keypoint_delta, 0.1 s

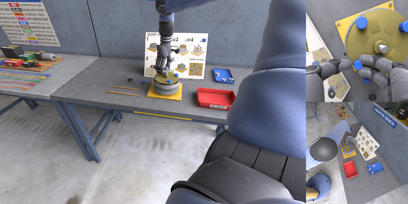R 67 388 773, 0 100 1, -55 0 -84, 14, tips 0 -22 160, 15 14 161, -15 14 161. Base. Head -43 39. Camera 484, 0 63 78, 100 0 0

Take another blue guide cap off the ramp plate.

R500493500493501489508501512t500516491i500488493m500487493 B500500500
